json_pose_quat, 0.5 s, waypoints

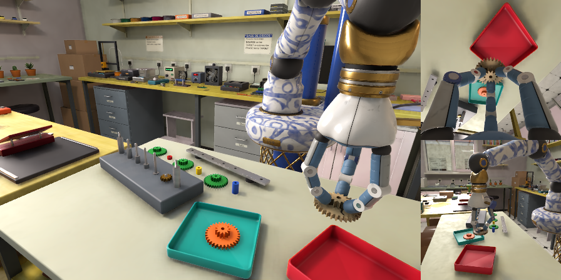R 590 277 128, -1 0 -100, 100 -5 -1, 21, tips 0 -19 146, 16 9 146, -15 9 146. Camera 945 296 327, -77 -53 -36, -57 82 1
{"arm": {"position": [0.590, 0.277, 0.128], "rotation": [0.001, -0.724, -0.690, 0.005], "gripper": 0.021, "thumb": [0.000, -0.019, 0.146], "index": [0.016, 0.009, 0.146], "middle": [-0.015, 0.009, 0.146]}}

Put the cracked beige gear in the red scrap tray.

{"arm": {"position": [0.590, 0.317, 0.066], "rotation": [0.002, -0.724, -0.690, 0.002], "gripper": 0.006, "thumb": [0.000, -0.010, 0.142], "index": [0.003, 0.001, 0.140], "middle": [-0.002, 0.002, 0.139]}}
